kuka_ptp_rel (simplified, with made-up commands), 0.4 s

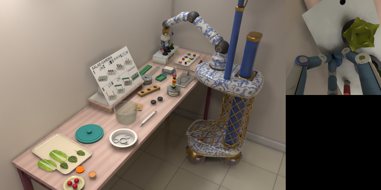R joints 8 52 -6 70 -6 48 -138, 664 -170 949, 15 -20 -97, -62 74 -25, 7, tips 0 -12 143, 18 0 143, -4 -1 138. Torso joints 591. Base. Camera -566 2096 2074, 46 -70 -55, -84 -55 0

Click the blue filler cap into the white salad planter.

PTP_REL {A1 0.16, A2 -7.85, A3 -0.14, A4 3.50, A5 1.58, A6 1.43, A7 4.25}
GRIP(31.8)
SET_thumb({thumb_x 0.0, thumb_y -16.1, thumb_z 5.5})
SET_index({index_x 21.0, index_y 11.3, index_z 8.7})
SET_middle({middle_x -18.6, middle_y 10.7, middle_z 7.0})
SET_base({forward 0.3, left -0.1, turn_left 0.03})
